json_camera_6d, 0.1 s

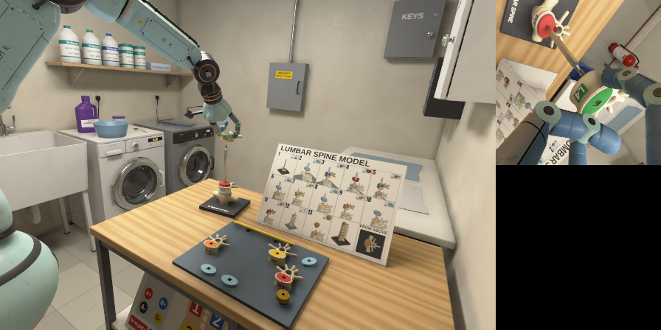R -82 -100 921, 16 69 71, 39 -70 60, 48, tips 0 28 103, 30 16 148, -30 16 147. Base. Camera 1314, 6 -95 -30
{"arm": {"position": [-0.082, -0.100, 0.921], "rotation": [-0.906, -0.181, 0.383, 0.392, -0.700, 0.597], "gripper": 0.048, "thumb": [0.000, 0.028, 0.103], "index": [0.030, 0.016, 0.148], "middle": [-0.030, 0.016, 0.147]}, "base": [0.000, 0.000, 0.000]}

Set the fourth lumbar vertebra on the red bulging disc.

{"arm": {"position": [-0.084, -0.102, 0.928], "rotation": [-0.906, -0.181, 0.382, 0.390, -0.705, 0.593], "gripper": 0.034, "thumb": [0.000, 0.029, 0.102], "index": [0.013, 0.015, 0.143], "middle": [-0.015, 0.014, 0.143]}, "base": [0.000, 0.000, 0.000]}
